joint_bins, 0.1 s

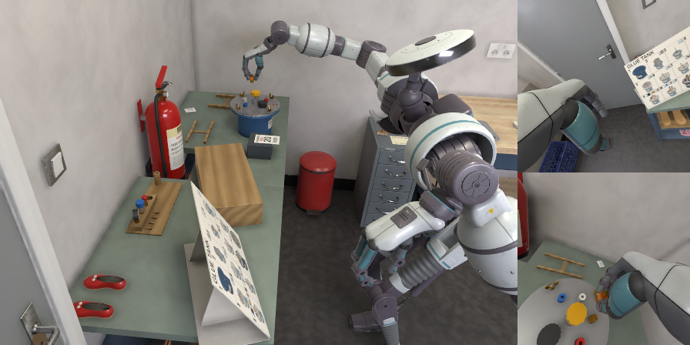R joints 122 99 -80 99 74 -69 31, 589 -761 278, 2 0 -100, 88 -48 1, 10, tips 21 43 153, 34 75 155, 9 72 154. L joints 7 68 73 127 79 -108 25, 417 593 383, 0 0 -100, -97 -26 0, 40, tips 21 -27 153, 30 -88 155, 6 -88 154. Torso joints 401. Base. Camera 721 1152 1006, -8 -83 -56, -100 7 3

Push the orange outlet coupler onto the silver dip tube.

125 131 126 129 128 133 128 0 128 128 128 128 128 128 128 128 128 128 128 128 128 128 128 128 87 128 128 128 128 128 128 128 128 128 128 128 128 128
